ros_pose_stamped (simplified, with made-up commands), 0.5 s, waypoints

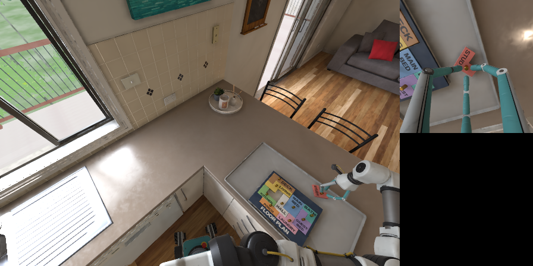R 187 -780 58, 0 0 -100, -35 -94 0, 24, tips 0 -18 199, 16 9 200, -16 9 199. Base. Camera 82 -29 961, 59 -12 -80, -20 -98 -1
pose: {position: {x: 0.1866, y: -0.7795, z: 0.0584}, orientation: {x: -0.984, y: 0.179, z: 0.000, w: 0.000}}
gripper: {position: 0.0244}
thumb: {thumb_x: 0.0000, thumb_y: -0.0182, thumb_z: 0.1990}
index: {index_x: 0.0164, index_y: 0.0095, index_z: 0.1996}
middle: {middle_x: -0.0161, middle_y: 0.0093, middle_z: 0.1992}
base: {forward: 0.0000, left: 0.0000, turn_left: 0.000}

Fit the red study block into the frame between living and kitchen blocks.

pose: {position: {x: 0.1839, y: -0.7788, z: 0.0298}, orientation: {x: -0.985, y: 0.175, z: 0.000, w: -0.001}}
gripper: {position: 0.0247}
thumb: {thumb_x: 0.0000, thumb_y: -0.0178, thumb_z: 0.1989}
index: {index_x: 0.0165, index_y: 0.0094, index_z: 0.1995}
middle: {middle_x: -0.0166, middle_y: 0.0095, middle_z: 0.1992}
base: {forward: 0.0001, left: 0.0000, turn_left: 0.000}
